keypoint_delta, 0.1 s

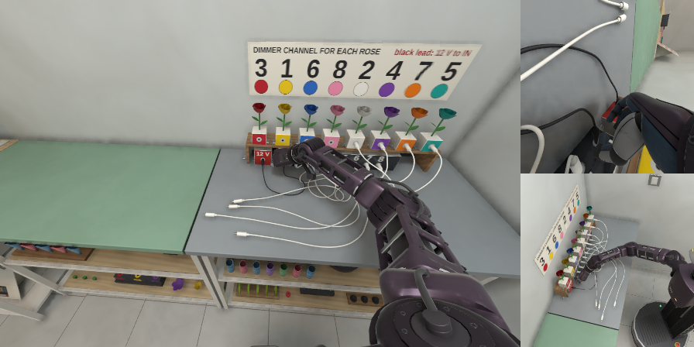R 87 500 593, 18 69 70, -98 21 4, 11, tips 14 23 91, 15 56 92, 5 36 62, -8 34 55, -18 33 50. Base. Camera 544, 0 68 73, 100 0 0

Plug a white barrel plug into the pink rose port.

R500501502500499500500499501t501500500i500500500m500500500r500500499l500500500 B500500500
